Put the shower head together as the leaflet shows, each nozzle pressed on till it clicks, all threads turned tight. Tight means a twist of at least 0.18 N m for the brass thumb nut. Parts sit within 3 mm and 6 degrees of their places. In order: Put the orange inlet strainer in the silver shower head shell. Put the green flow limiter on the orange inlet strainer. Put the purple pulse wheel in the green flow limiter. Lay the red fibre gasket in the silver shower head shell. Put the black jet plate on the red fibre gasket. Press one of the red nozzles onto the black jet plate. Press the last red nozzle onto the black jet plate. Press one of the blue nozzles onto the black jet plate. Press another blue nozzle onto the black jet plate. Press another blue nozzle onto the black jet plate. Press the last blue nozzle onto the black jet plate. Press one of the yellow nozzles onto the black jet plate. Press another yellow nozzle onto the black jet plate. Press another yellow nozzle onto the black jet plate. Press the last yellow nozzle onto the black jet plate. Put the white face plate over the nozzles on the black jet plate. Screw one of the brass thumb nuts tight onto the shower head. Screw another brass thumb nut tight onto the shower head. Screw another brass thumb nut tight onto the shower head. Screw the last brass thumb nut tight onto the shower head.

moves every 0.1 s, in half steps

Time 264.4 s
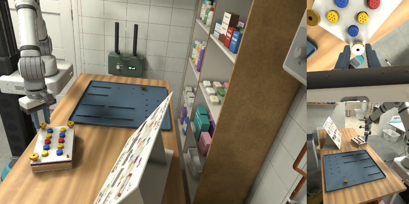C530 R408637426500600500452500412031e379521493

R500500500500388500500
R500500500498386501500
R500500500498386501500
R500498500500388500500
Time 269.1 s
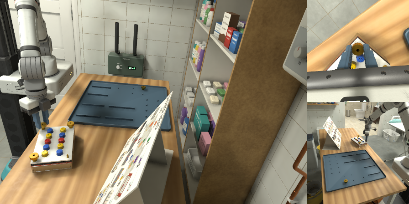C530 R408637426500600500557500582023e379521493

R500496500500606500500
R500496500500568500500
hold
hold
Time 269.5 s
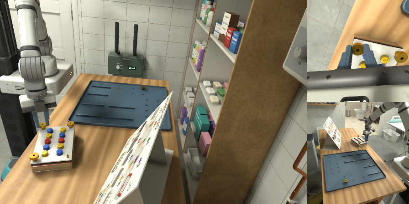C530 R408637426500600500585500553023e379521493

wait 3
R500492500
hold
hold
R500492500500500500510
R500492500500500500508
hold
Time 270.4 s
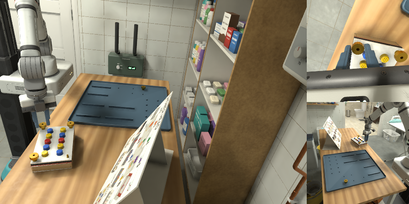C530 R408636425500600500585500553032e379521494

hold
R500502500500492500500
R498500501500476500500
R498500501500448500500
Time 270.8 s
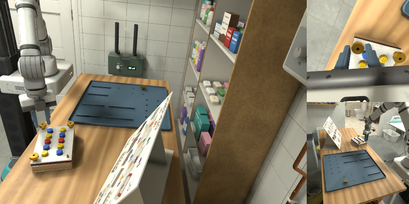C530 R408636426500600500580500559031e379521494

R500500500500416500500
R500500500500396500500
R500500500500388500500
R500500500500386500500
